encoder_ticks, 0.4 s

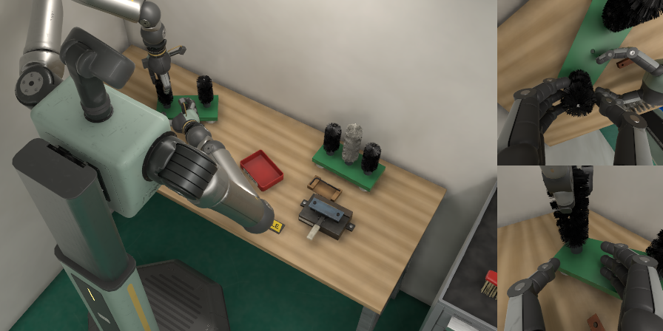R joints 22 21 -66 98 -8 -20 120, 474 179 68, 44 81 -38, 88 -48 1, 63, tips 0 -41 145, 23 40 146, 0 40 147, -23 40 147. L joints 112 39 -128 111 -62 8 -145, 495 231 154, 0 0 -100, -54 -84 -1, 45, tips 0 30 144, 23 -24 145, 0 -34 147, -23 -26 146. Torso joints 786. Base. Camera -534 -845 1696, 47 34 -81, 55 -83 -3
2301,2282,1294,3169,1955,1822,3413,63,0,-41,145,23,40,146,0,40,147,-23,40,147,3326,2493,588,3307,1341,2134,399,45,0,30,144,23,-24,145,0,-34,147,-23,-26,146,786,0,0,2048

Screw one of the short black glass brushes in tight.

2300,2280,1295,3161,1947,1825,3422,64,0,-42,145,23,40,146,0,41,147,-23,39,147,3321,2497,598,3305,1332,2134,464,49,0,32,145,23,-26,145,0,-35,147,-23,-27,146,785,0,0,2048
